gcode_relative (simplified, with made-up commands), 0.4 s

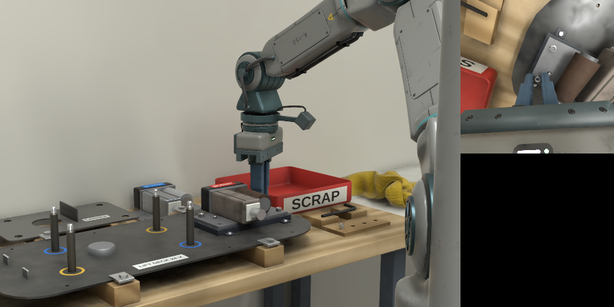R 615 -84 864, 0 0 -100, -60 80 0, 13. Camera -496 608 1192, 85 -49 -19, -49 -87 0

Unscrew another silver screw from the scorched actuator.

G91 G1 X0.0 Y0.0 Z0.0 A0.0 B0.0 C-0.1 S0.0
